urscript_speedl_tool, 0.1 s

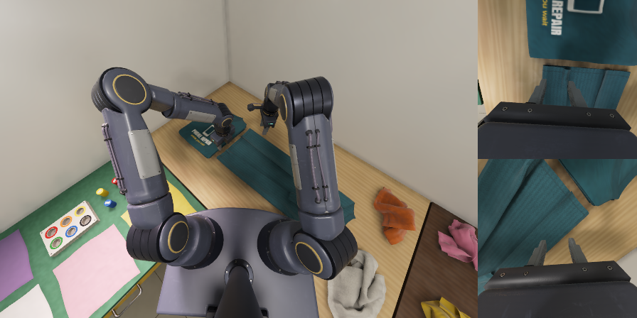R 126 642 545, -7 100 5, -12 -6 99, 44. L -77 663 459, -7 99 10, 68 -3 73, 43. Base. Head 3 60. Camera 1544, 0 87 49, 100 0 0

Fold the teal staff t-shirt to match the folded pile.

speedl(in_tool([0.034, 0.075, 0.052, -0.08, 0.02, 0.68]), a=5) # right
rq_move(153) # right
speedl(in_tool([-0.010, -0.018, 0.037, 0.08, 0.08, 0.00]), a=5) # left
rq_move(149) # left
set_base([0.000, 0.000, 0.00])
set_head([0.00, 0.00])
